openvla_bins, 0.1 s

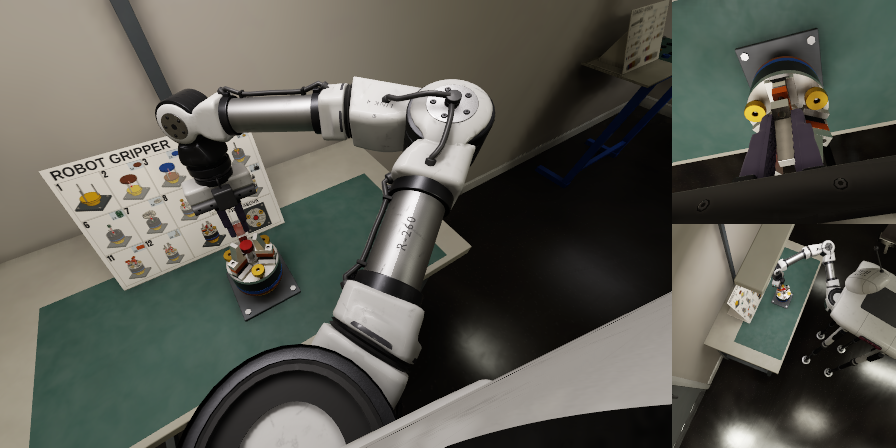R -198 7 559, 10 75 66, 86 -40 33, 16. Base. Head -21 51. Camera 1472, 0 -63 -78

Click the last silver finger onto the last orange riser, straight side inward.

128 129 128 128 129 127 3 128 128 128 128 128
